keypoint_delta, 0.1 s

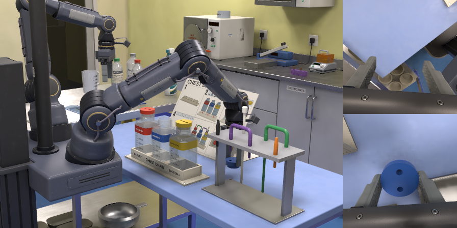R 230 625 1675, 0 100 0, 51 0 -86, 56. L -267 392 2038, 0 100 -1, -12 -1 -99, 74. Base. Camera 1534, 0 26 97, 100 -1 0

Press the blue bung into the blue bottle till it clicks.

R500498500504500493495500508 L500500500
